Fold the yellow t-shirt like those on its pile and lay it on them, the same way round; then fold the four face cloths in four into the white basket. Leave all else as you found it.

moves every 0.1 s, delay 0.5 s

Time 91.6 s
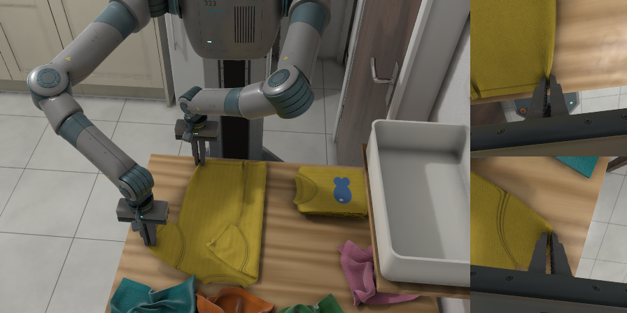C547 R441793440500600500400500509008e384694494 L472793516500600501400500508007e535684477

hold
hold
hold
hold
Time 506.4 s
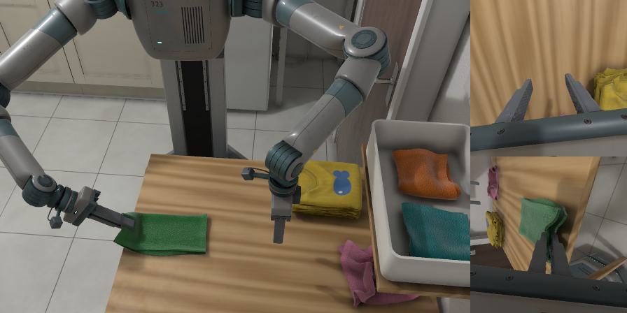C547 R429782448579562498438579502008e326714514 L530764432500600500508500600066e581668494

R527490500501500525500e559456458 Le497502498
R527495500501500525500
R527499499501500525500
R527503500501500526500
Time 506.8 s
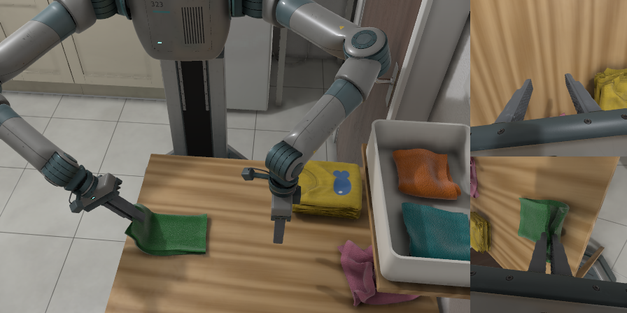C547 R437774447560580499420560502008e333695502 L530764432500600500508500600066e581668494

R527505500501500525500
R526508500500500524500
R524510500500500523500
R523514501500500523500
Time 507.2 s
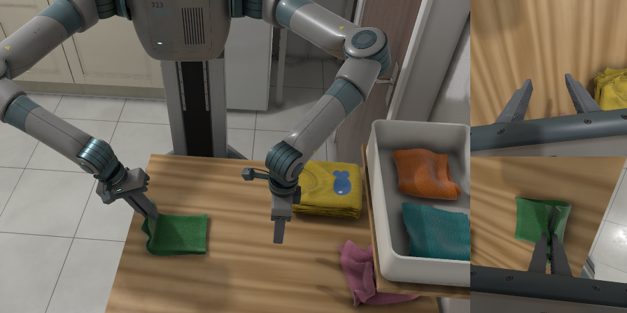C547 R446772447536593500407536503008e349681489 L530764432500600500508500600066e581668494

R523517501500500522500e583506490
R525522501500500520500e581513495
R527525501500500517500
R525526501500500512500
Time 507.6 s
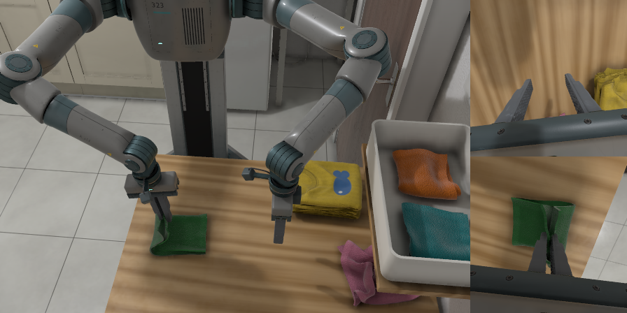C547 R455774447509600500400509503008e373673480 L531764432500600500508500600066e581668494

R520524501500500508500
R512515500
R505508501
hold
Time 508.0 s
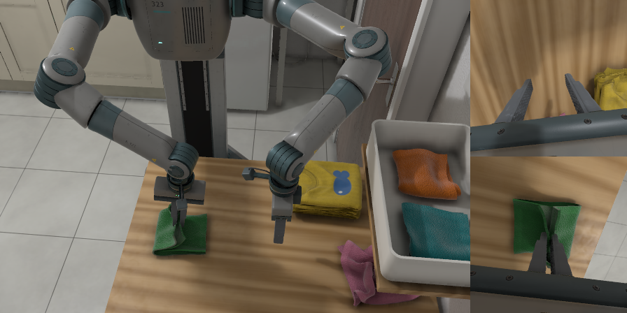C547 R463780447485599501401485503008e399674476 L531764432500600500508500600066e581667494

hold
hold
hold
R499499501500500501503
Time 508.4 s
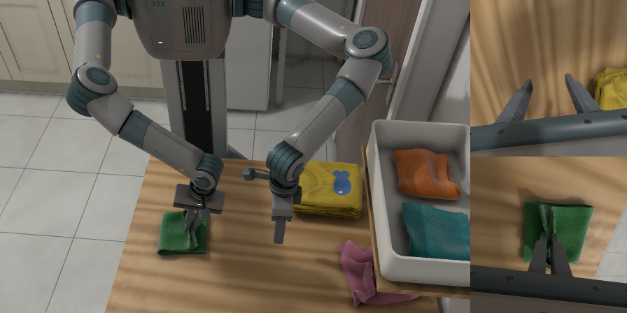C547 R469787447476597501403476503008e416681477 L531764432500600500508500600066e581667494

R499499501500500501514
R499498501
R500498501500500501500
R505497501500500500500
R510497502500500498500
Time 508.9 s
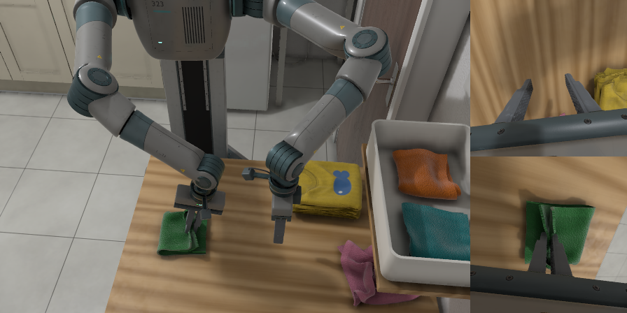C547 R469788447476597501403476503008e416682477 L531764432500600500508500600066e581667494

R516496502500500496500
R520495501499500495503
R521492501499500494500
R520489500499500492500
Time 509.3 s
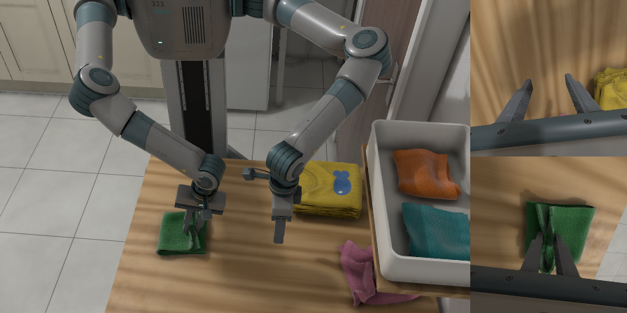C547 R469787447475597501403475503022e417682477 L531764432500600500508500600066e581667494

R518484500499500491500e494494499
R515481500500500491500e492489499
R510484501500500493500e494492499
hold
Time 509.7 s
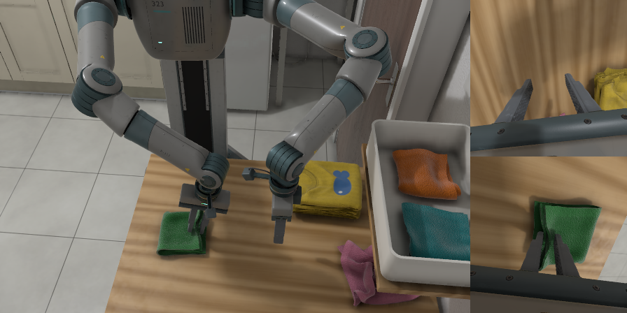C547 R474787447478598501403478503025e419682478 L531764432500600500508500600066e581667494

hold
hold
hold
hold
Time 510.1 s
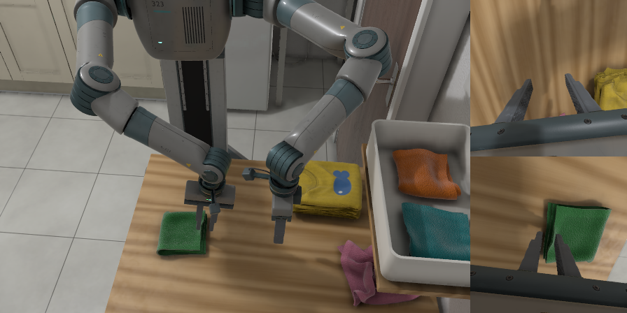C547 R480783447487599500401487503025e418680477 L531764432500600500508500600066e581667494

R499499501
hold
R498499501
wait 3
R489485501500500497500 L497499502
R480471500499501494503 L495499502
R471463499499502492500 L491499503
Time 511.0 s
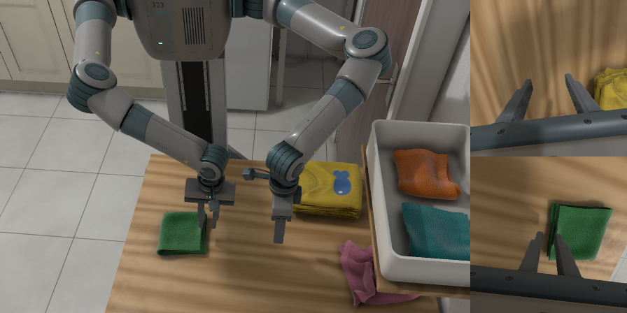C547 R482780447490599501401490503025e416679477 L531764432500600500508500600066e581668494

R467464499499501491503 L488498504
R466472499500494494500e455483501 L486499505
R466479498500487497500e463488502 L484500506499499499500
R466484499499481500500e468491503 L479500507499499498500
